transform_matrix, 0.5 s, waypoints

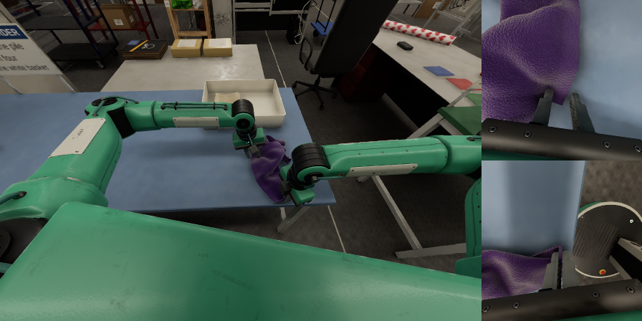R 359 -107 25, -1 0 -100, -88 -48 1, 4. L 525 33 17, 5 -21 -98, -21 95 -21, 27. Base. Head 10 55. Camera 126 12 542, 56 10 -82, 17 -98 0
right matrix: 0.484 -0.875 -0.008 0.359 -0.875 -0.484 0.003 -0.107 -0.006 0.005 -1.000 0.025; gripper: 0.004
left matrix: -0.976 -0.211 0.047 0.525 -0.216 0.954 -0.209 0.033 -0.001 -0.214 -0.977 0.017; gripper: 0.027
base: 0.000 0.000 0.000
head: 0.176 0.958

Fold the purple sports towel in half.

right matrix: 0.484 -0.875 -0.009 0.360 -0.875 -0.484 0.000 -0.107 -0.005 0.007 -1.000 0.025; gripper: 0.005
left matrix: -0.976 -0.210 0.050 0.526 -0.216 0.952 -0.215 0.032 -0.003 -0.221 -0.975 0.015; gripper: 0.022
